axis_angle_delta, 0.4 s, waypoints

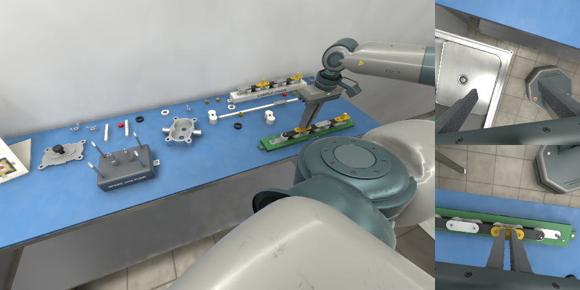R 229 -644 70, 0 0 -100, 43 90 -1, 10. L 451 474 307, 0 0 -100, 0 -100 0, 128. Base. Head -44 49. Camera 107 -55 533, 46 -45 -76, -70 -72 0

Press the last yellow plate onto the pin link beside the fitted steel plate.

right position: 0.0 0.0 -0.5; rotation: -0.58 -0.73 0.35 0.1; gripper: 0.0
left position: 0.0 0.0 0.0
base: 0.0 0.0 0.0
head: 0.1 0.0
